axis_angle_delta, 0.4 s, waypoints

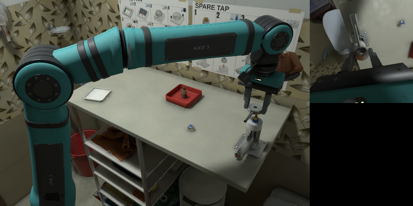R 426 -564 162, 0 1 -100, 31 95 1, 42. Camera -261 -525 629, 76 32 -56, 34 -94 -7

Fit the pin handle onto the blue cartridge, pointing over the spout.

position: 0.1 -0.7 -0.7; rotation: -0.84 0.13 -0.52 0.7; gripper: 3.2
